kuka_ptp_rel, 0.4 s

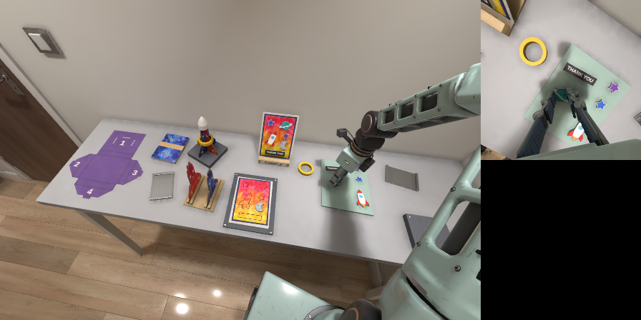R joints 12 44 21 105 -21 33 -43, 521 51 31, 3 5 -100, 90 -44 0, 28. Torso joints 414. Base. Camera -13 168 693, 55 27 -79, 45 -89 0

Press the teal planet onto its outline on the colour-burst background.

PTP_REL {A1 0.54, A2 -1.37, A3 0.71, A4 0.30, A5 0.48, A6 1.12, A7 -0.54}
GRIP(0.0)
